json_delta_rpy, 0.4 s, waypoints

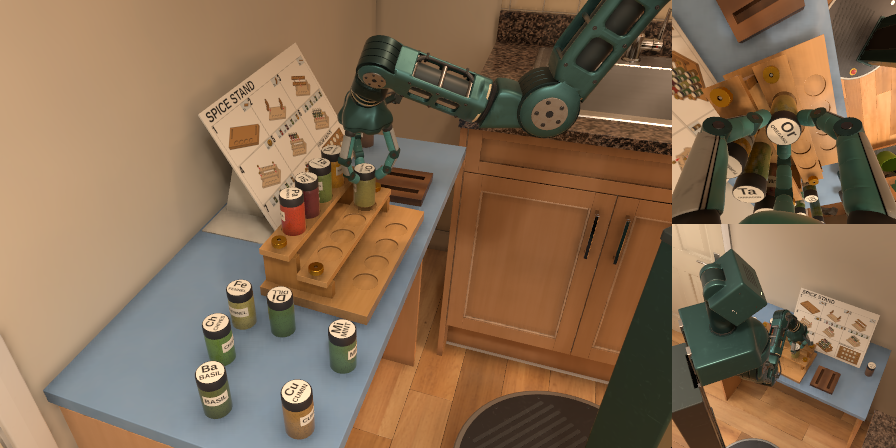R 396 310 142, 0 0 -100, -98 21 0, 36, tips 0 -26 153, 22 13 152, -23 13 153. Base. Camera -411 803 680, 72 -38 -57, -49 -87 -3

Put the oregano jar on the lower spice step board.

{"arm": {"position": {"x": 0.0, "y": 0.0, "z": -10.0}, "rotation": {"roll": -0.5, "pitch": 0.0, "yaw": 0.0}, "grip": 0.15, "thumb": {"thumb_x": 0.0, "thumb_y": 12.2, "thumb_z": -4.5}, "index": {"index_x": -13.2, "index_y": -7.5, "index_z": -6.2}, "middle": {"middle_x": 14.3, "middle_y": -8.6, "middle_z": -6.3}}, "base": {"forward": -0.8, "left": 0.0, "turn_left": 0.0}}
